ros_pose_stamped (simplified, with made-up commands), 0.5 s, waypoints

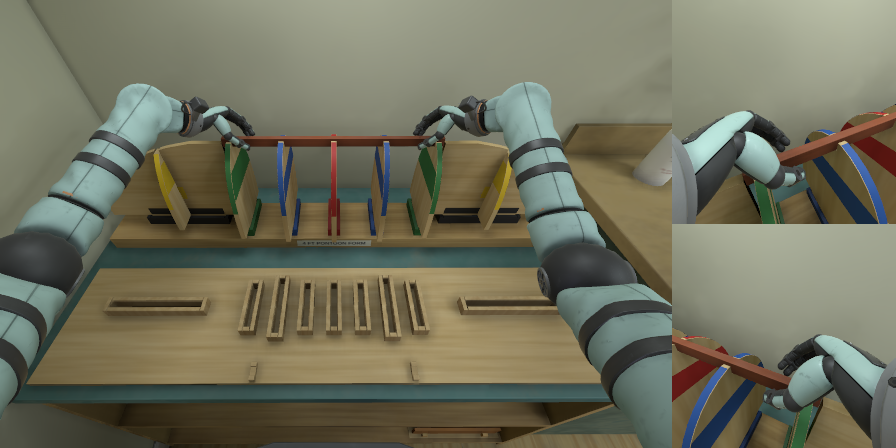R 708 -184 297, 6 65 -76, 100 1 8, 33, tips 13 16 104, 16 62 105, 3 61 105. L 707 196 295, 7 -64 -76, -100 -1 -8, 34, tips 13 -14 104, 16 -62 105, 3 -61 105. Base. Head 0 42. Camera 123 0 650, 68 0 -73, 0 -100 0
right_pose: {position: {x: 0.7076, y: -0.1836, z: 0.2968}, orientation: {x: -0.652, y: -0.675, z: -0.269, w: 0.217}}
right_gripper: {position: 0.0330}
right_thumb: {thumb_x: 0.0127, thumb_y: 0.0159, thumb_z: 0.1042}
right_index: {index_x: 0.0157, index_y: 0.0619, index_z: 0.1053}
right_middle: {middle_x: 0.0026, middle_y: 0.0612, middle_z: 0.1053}
left_pose: {position: {x: 0.7074, y: 0.1964, z: 0.2955}, orientation: {x: 0.657, y: -0.670, z: 0.271, w: 0.213}}
left_gripper: {position: 0.0342}
left_thumb: {thumb_x: 0.0126, thumb_y: -0.0144, thumb_z: 0.1041}
left_index: {index_x: 0.0155, index_y: -0.0618, index_z: 0.1053}
left_middle: {middle_x: 0.0033, middle_y: -0.0607, middle_z: 0.1054}
base: {forward: 0.0000, left: 0.0000, turn_left: 0.000}
head: {pan: 0.002, tilt: 0.735}

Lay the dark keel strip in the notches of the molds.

right_pose: {position: {x: 0.6682, y: -0.1996, z: 0.3314}, orientation: {x: -0.643, y: -0.682, z: -0.289, w: 0.194}}
right_gripper: {position: 0.0614}
right_thumb: {thumb_x: 0.0127, thumb_y: 0.0018, thumb_z: 0.1043}
right_index: {index_x: 0.0173, index_y: 0.0763, index_z: 0.1054}
right_middle: {middle_x: 0.0030, middle_y: 0.0766, middle_z: 0.1055}
left_pose: {position: {x: 0.6671, y: 0.2122, z: 0.3288}, orientation: {x: 0.648, y: -0.677, z: 0.293, w: 0.189}}
left_gripper: {position: 0.0618}
left_thumb: {thumb_x: 0.0127, thumb_y: -0.0015, thumb_z: 0.1043}
left_index: {index_x: 0.0171, index_y: -0.0761, index_z: 0.1054}
left_middle: {middle_x: 0.0033, middle_y: -0.0764, middle_z: 0.1055}
base: {forward: -0.0001, left: -0.0001, turn_left: 0.000}
